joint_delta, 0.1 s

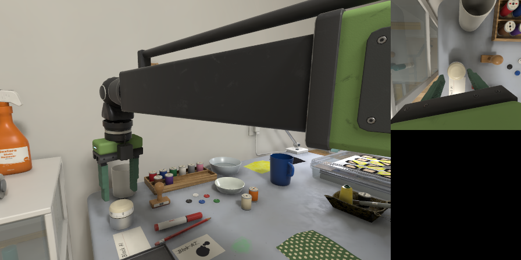R joints 76 316 0 -85 -1, 255 -833 839, 2 -8 -100, -97 -25 0, 66. Torso joints 595. Camera 339 -286 1087, -49 -86 -16, -87 50 0

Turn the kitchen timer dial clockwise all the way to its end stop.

R501525500450499500
